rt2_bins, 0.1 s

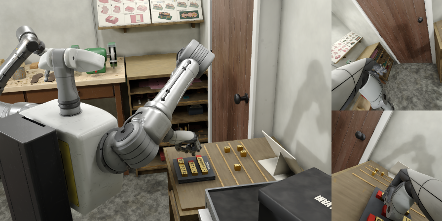R 525 -107 69, 30 -16 -94, 67 -66 32, 0, tips 23 48 87, 19 51 134, 6 47 80, -11 43 72. L 380 558 337, 0 0 -100, -100 0 0, 104, tips 9 10 133, 25 -112 135, 6 -113 135, -11 -113 131. Camera -527 -881 823, 70 60 -39, 64 -77 -5

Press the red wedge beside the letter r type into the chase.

0 133 127 128 128 128 128 255 128 128 128 128 127 128 128 128 128 128 128 128 128 128 128 128 128 128 0 128 128 128 128 128 128 128 128 128 128 128 128
